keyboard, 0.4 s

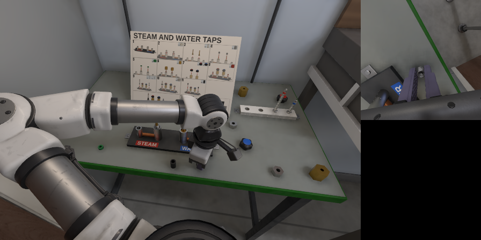R 67 498 291, 0 100 0, -44 0 -90, 14. Base. Head 8 46. Camera 516, 0 72 70, 100 0 0

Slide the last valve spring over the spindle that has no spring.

> a1 r16 w2 x6
